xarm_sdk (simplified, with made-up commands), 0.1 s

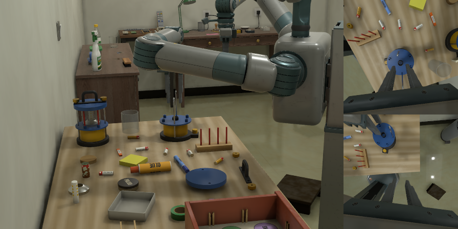R 381 -176 264, 0 0 -100, 31 -95 0, 32. L 537 15 159, 0 0 -100, 95 30 0, 36. Base. Camera -194 1785 688, 37 -88 -30, -92 -38 -3
right.set_servo_cartesian([380.8, -175.6, 264.3, -179.9, 0.0, 17.8])
right.set_gripper_position(212)
left.set_servo_cartesian([536.9, 15.5, 158.9, 180.0, 0.2, 107.6])
left.set_gripper_position(239)
base.move(0.0, 0.0, 0.0)

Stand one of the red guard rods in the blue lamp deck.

right.set_servo_cartesian([368.2, -138.9, 249.7, -179.9, 0.0, 17.8])
left.set_servo_cartesian([543.4, 56.0, 210.2, 180.1, 0.2, 107.6])
left.set_gripper_position(259)
